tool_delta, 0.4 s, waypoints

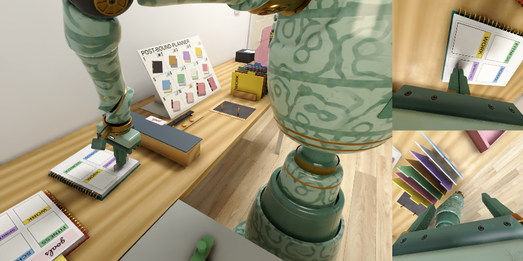R 396 234 1070, 0 100 0, 91 0 42, 110. L -225 414 494, -16 98 9, -88 -18 44, 0. Base. Camera 1232, -1 53 85, 100 1 0

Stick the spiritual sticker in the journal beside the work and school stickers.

R500500500 L500500502504499500524 B500500499
